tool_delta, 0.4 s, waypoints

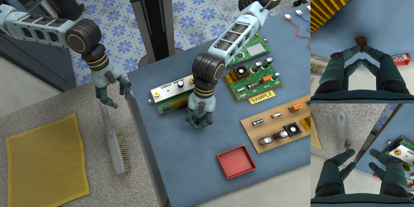R -205 526 210, 11 90 -42, 72 22 66, 32, tips 19 -24 131, 19 24 131, -19 24 131, -19 -24 131. L 62 620 137, -10 86 -50, 98 0 -19, 1, tips 19 7 131, 19 -10 131, -19 -6 130, -19 6 130. Base. Camera 660, -14 93 33, 99 14 0

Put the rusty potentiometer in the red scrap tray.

R500500500500500500499t500500500i500500500m500501499r500500500 L474502457500500500499t500492497i500512495m500508496r500492496 B500500500
